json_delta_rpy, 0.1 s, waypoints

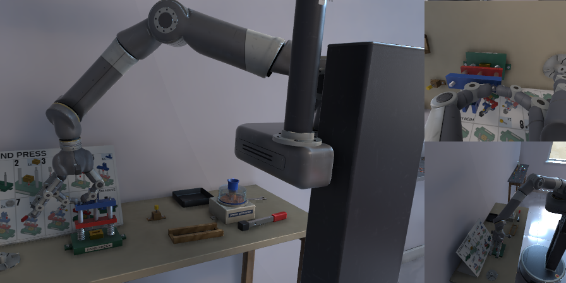R 493 504 147, 5 -9 -99, -2 100 -10, 6, tips 0 -18 157, 30 119 162, 0 12 159, -30 119 161. Base. Camera -539 572 558, 88 -44 -20, -43 -90 5

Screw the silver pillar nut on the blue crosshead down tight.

{"arm": {"position": {"x": 0.1, "y": -0.5, "z": -0.3}, "rotation": {"roll": 1.4, "pitch": -2.1, "yaw": -22.5}, "grip": 0.00, "thumb": {"thumb_x": 0.0, "thumb_y": 3.5, "thumb_z": -0.9}, "index": {"index_x": 0.0, "index_y": -6.0, "index_z": 5.0}, "middle": {"middle_x": 0.0, "middle_y": -5.0, "middle_z": -2.0}, "ring": {"ring_x": 0.0, "ring_y": -7.0, "ring_z": 5.0}}}
